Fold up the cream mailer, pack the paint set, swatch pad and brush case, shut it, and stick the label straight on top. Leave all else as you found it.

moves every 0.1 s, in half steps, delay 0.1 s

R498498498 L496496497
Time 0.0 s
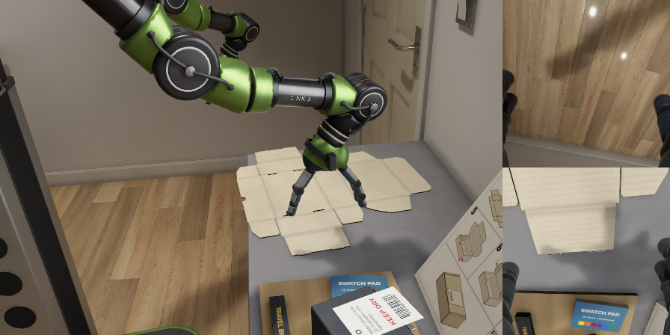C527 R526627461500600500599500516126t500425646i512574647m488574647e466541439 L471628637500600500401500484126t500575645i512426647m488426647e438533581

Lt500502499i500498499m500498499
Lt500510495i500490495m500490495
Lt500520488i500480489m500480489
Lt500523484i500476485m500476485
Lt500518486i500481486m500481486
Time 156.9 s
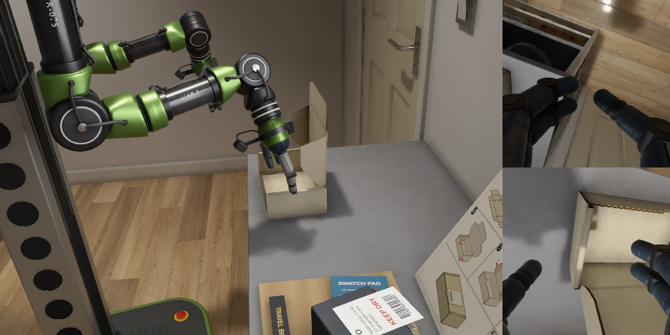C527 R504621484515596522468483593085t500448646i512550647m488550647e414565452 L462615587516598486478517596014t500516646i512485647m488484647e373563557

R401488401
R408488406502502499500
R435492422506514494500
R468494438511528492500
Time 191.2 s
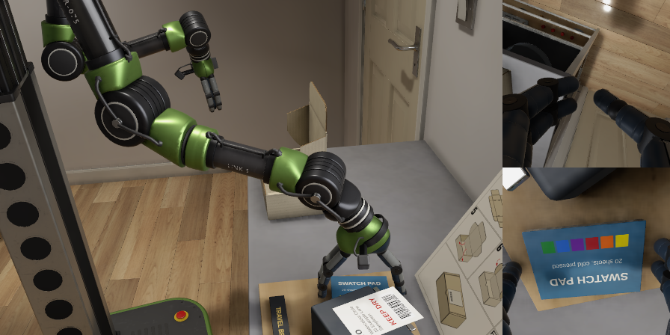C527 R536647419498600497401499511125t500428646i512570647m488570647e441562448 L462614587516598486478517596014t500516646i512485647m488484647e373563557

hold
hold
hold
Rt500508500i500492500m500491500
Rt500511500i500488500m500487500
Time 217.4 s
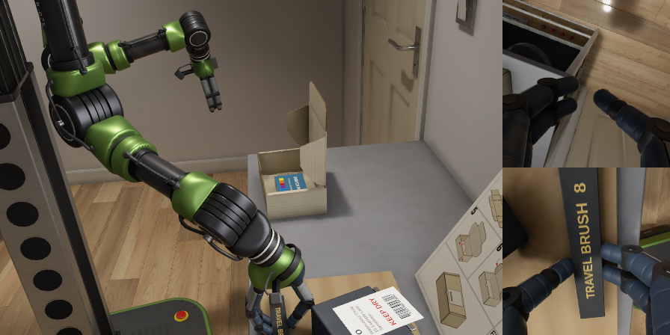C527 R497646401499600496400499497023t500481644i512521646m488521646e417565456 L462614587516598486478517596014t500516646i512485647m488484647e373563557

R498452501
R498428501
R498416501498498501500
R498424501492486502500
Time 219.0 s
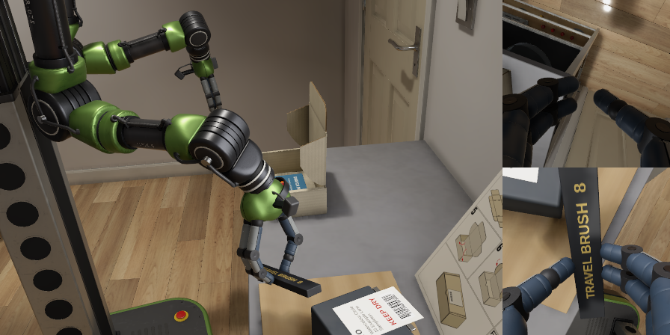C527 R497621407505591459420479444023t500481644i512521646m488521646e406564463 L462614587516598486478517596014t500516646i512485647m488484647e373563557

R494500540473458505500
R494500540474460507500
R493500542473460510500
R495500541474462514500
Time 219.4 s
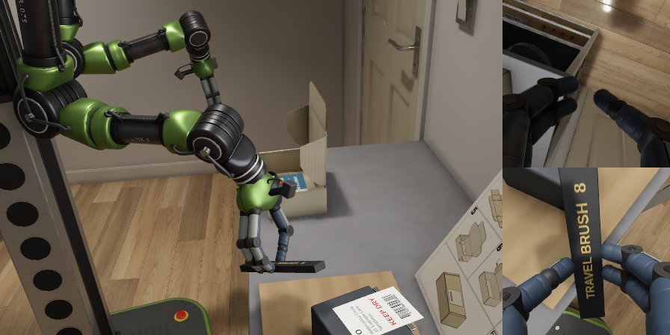C527 R496621412512585449434468432023t500481644i512521646m488521646e399563464 L462614587516598486478517596014t500516646i512485647m488484647e373563557

R495500541473464517500
R495500541472464520500
R494500540473464522500
R494500540475462521500
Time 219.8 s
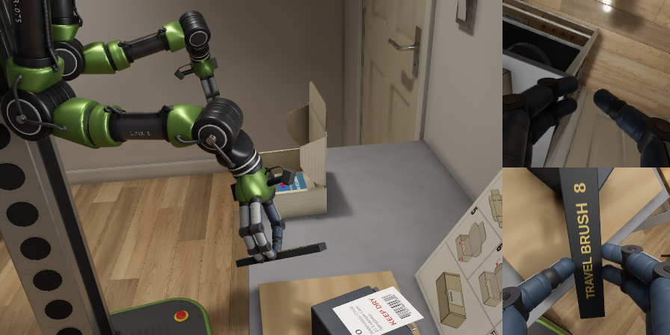C527 R496621419517577438455450426023t500481644i512521646m488521646e395562461 L462614587516598486478517596014t500516646i512485647m488484647e373563557

R494500540477462520500
R495500541478460519500
R493500542479458516500
R492500541481456511500
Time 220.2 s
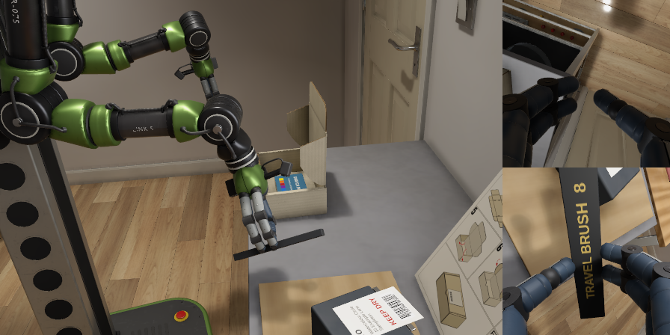C527 R495621426523570432477436426023t500481644i512521646m488521646e393561457 L462614587516598486478517596014t500516646i512485647m488484647e373563557

R492500536484454504500
R493500533486454499500
R492500532487456498500
R495500523491468496500
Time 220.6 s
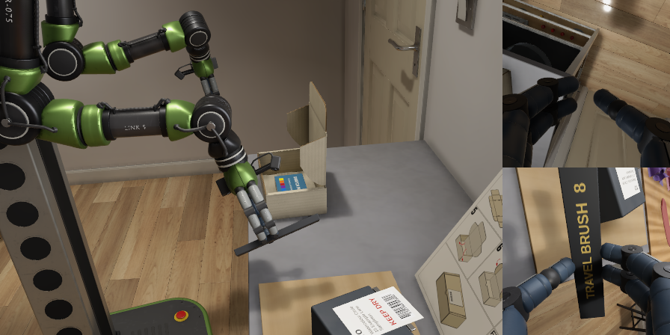C527 R495621432538564434498429430023t500481644i512521646m488521646e389560454 L462614587516598486478517596014t500516646i512485647m488484647e373563557

hold
R498500505499492498500
R498500501
hold
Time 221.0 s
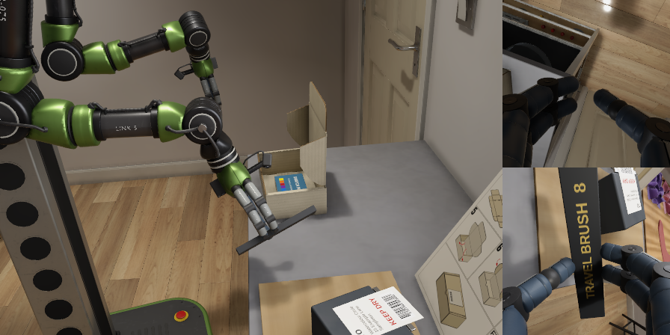C527 R495621434546562436504427432023t500481644i512521646m488521646e385559453 L461614587516598486478517596014t500516646i512485647m488484647e373563557

Rt500509498i500490497
hold
R497500504497492499500
R496500514493478495500
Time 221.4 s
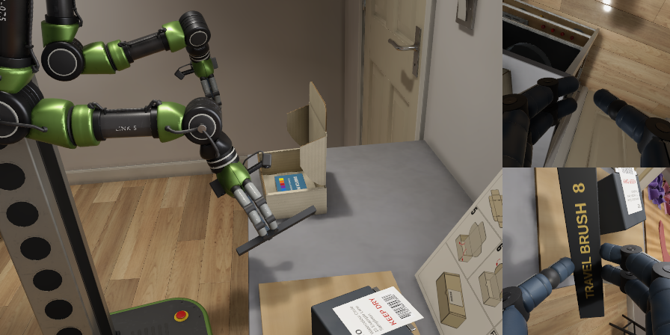C527 R495621434547562437505427432023t500480645i512520646m488520646e385559453 L462614587516598486478517596014t500516646i512485647m488484647e373563557

R494500522489464492500
R493500529487458489500
R492500532485454490500
R493500533483454493500
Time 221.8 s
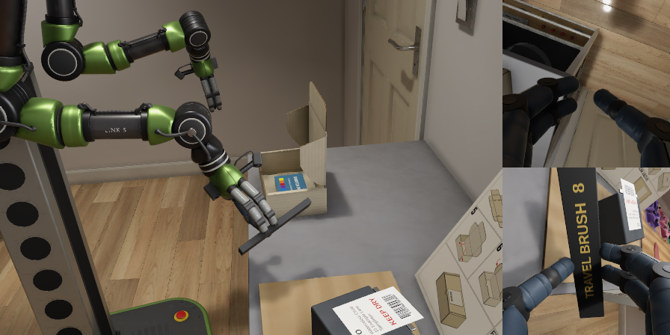C527 R494621438560556443514423438023t500480645i512520646m488520646e380557452 L462614587516598486478517596014t500516646i512485647m488484647e373563557

R493500533480454497500
R494500535479454500500
R494500535479454503500
R494500535477456503500
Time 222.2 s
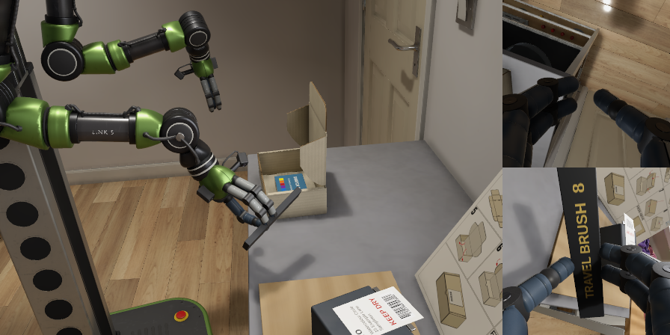C527 R494621444574549455527416452023t500480645i512520646m488520646e376554449 L461614587516598486478517596014t500516646i512485647m488484647e373563557

R494500535475456504500
R495500537475456504500
R495500537476456506500t500511496i500492497
R495498537478456505500
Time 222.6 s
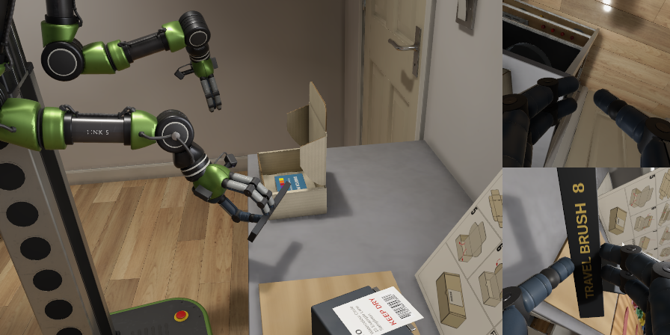C527 R493621450583546468538412472023t500480645i512520646m488520646e374553445 L461614587516598486478517596014t500516646i512485647m488484647e373563557

R495498537478456505500
R496498534477456503500
R497500536475456504500
R497500536475458504500
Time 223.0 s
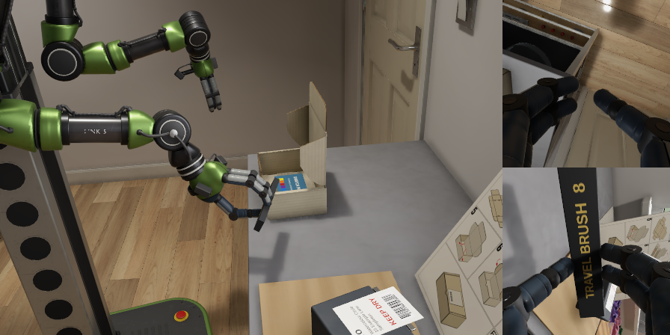C527 R493621456587545483545411494023t500480645i512520646m488520646e374552441 L461614587516598486478517596014t500516646i512485647m488484647e373563557

R495500537476458506500
R495498537476458506500
R497498536476456506500
R497498536476456506500
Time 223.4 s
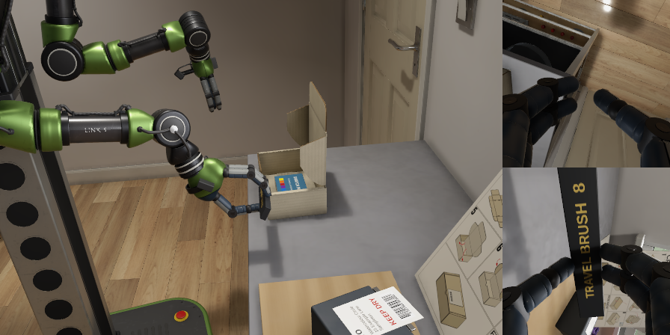C527 R492621462588547498547413517023t500480645i512520646m488520646e374552438 L461614587516598486478517596014t500516646i512485647m488484647e373563557

R497500536476456506500
R498500538475456504500
R498500538475456504500
R498498538473456505500
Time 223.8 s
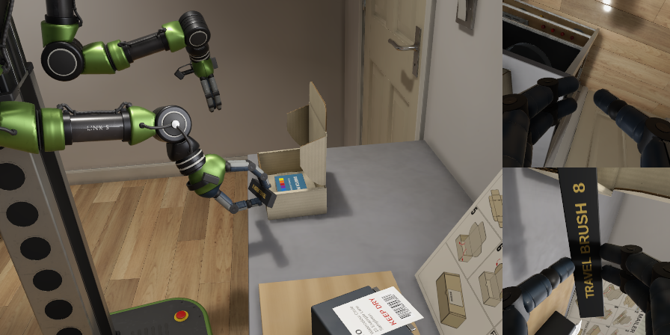C527 R492621469585550513542419540023t500480645i512520646m488520646e376553436 L461614587516598486478517596014t500516646i512485647m488484647e373563557

R499498537474458507500
R499498537476458506500
R499498537476458506500
R498498538476456506500
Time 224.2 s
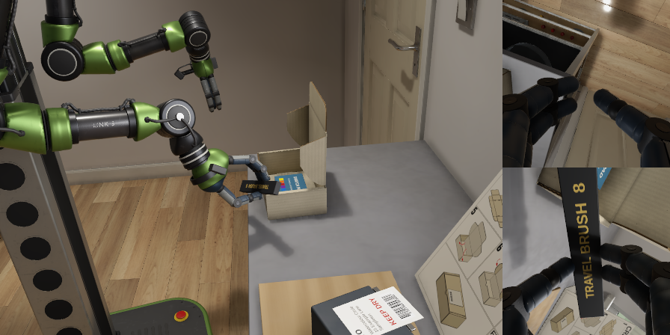C527 R492621475579556525533427560023t500480645i512520646m488520646e379554435 L461614587516598486478517596014t500516646i512485647m488484647e373563557

R498498538476456506500
R500498538476456506500
R500498538476458506500
R500498538475458504500
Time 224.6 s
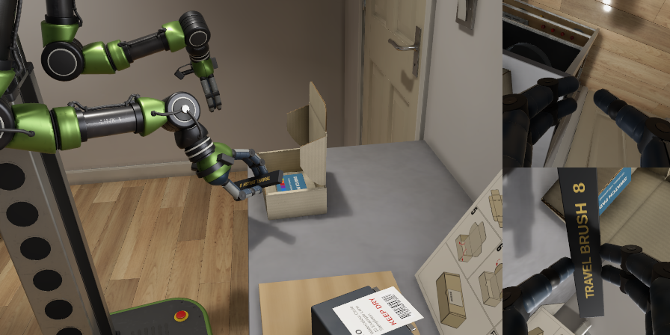C527 R491621481569563535518437576023t500480645i512520646m488520646e382555434 L461614587516598486478517596014t500516646i512485647m488484647e373563557

R499498539475458504500
R500498538473456505500
R499500539474456507500
R499498539474458507500
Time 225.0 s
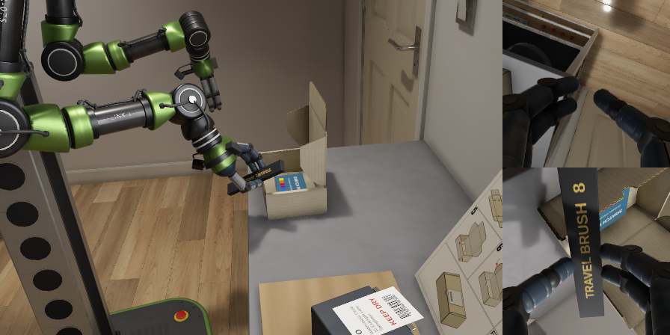C527 R491621488558570541500449586023t500480645i512520646m488520646e387557434 L461614587516598486478517596014t500516646i512485647m488484647e373563557

R500498541472460506500
R501498540472460506500
R503500539472460506500
R508500539472460506500
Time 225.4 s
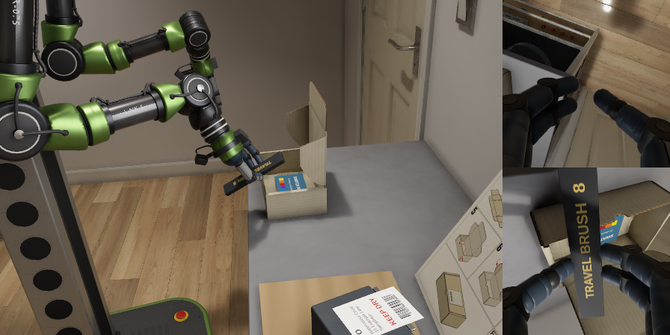C527 R491621494546579541482463591023t500480645i512520646m488520646e393559435 L462614587516598486478517596014t500516646i512485647m488484647e373563557

R513500536470460507500
R518500533470460507500
R523500533470460507500
R525500530472460506500
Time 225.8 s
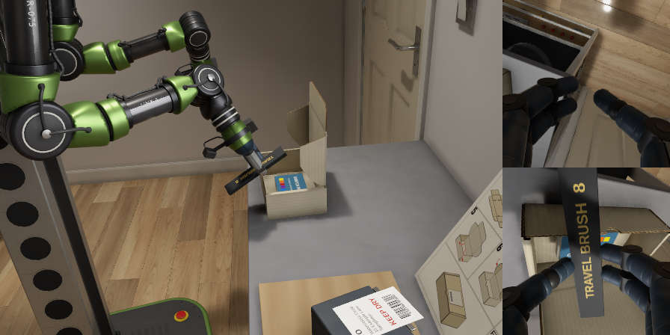C527 R493622500533587536462477590023t500480645i512520646m488520646e401562439 L462614587516598486478517596014t500516646i512485647m488484647e373563557

R528500530471460505500
R530502529471460505500
R531502528469460506500
R531502528470460507500
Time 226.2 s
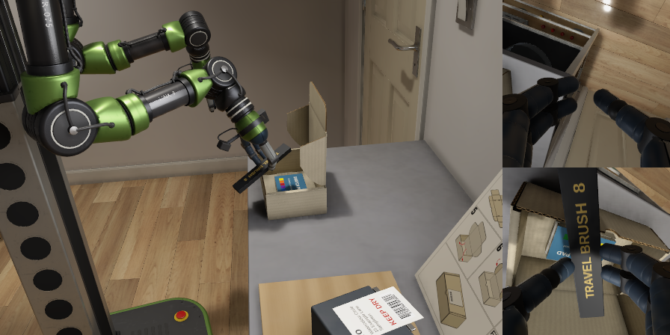C527 R497622505523593528443490582023t500480645i512520646m488520646e409564446 L462614587516598486478517596014t500516646i512485647m488484647e373563557

R531502528472460506500
R530502529472460506500
R530502529471460505500
R530500529471460505500
